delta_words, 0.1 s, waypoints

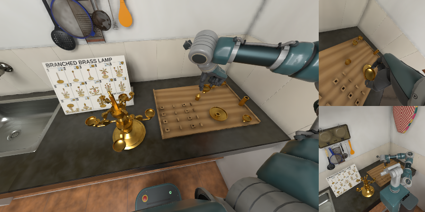R 222 328 392, 2 100 0, 92 -2 40, 24, tips 15 19 125, 15 72 125, 7 45 62, -10 42 56, -22 41 51. Base. Head -10 50. Camera 543, 0 77 64, 100 0 0

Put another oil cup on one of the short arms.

R left 116 up 47 near 26 ccw 24 close 15t501518497i502482496m500500501r500501499l500500500 B499500500 E497499
